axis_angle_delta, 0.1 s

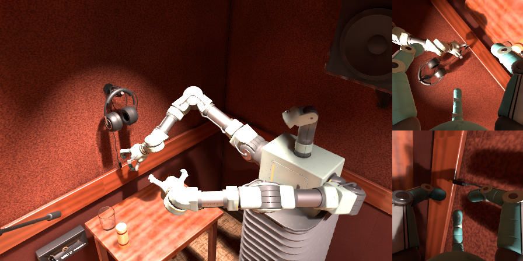R 375 -742 253, 24 -68 -69, -30 -73 62, 39, tips 0 -29 132, 23 13 132, -23 13 131. L 470 -300 442, -44 -76 -47, 23 41 -88, 122, tips 0 69 146, 60 -35 146, -60 -34 146. Camera 1081 485 1333, -58 -60 -55, -72 70 0

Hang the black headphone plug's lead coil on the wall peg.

right position: 0.2 -0.2 -0.4; rotation: -0.05 0.72 0.70 1.9; gripper: 4.3; thumb: 0.0 0.1 0.0; index: 0.3 0.1 0.1; middle: -0.3 0.2 0.1
left position: 0.0 0.0 0.0; gripper: 12.2; thumb: 0.0 0.0 0.0; index: -0.1 0.0 0.0; middle: 0.0 0.0 0.0
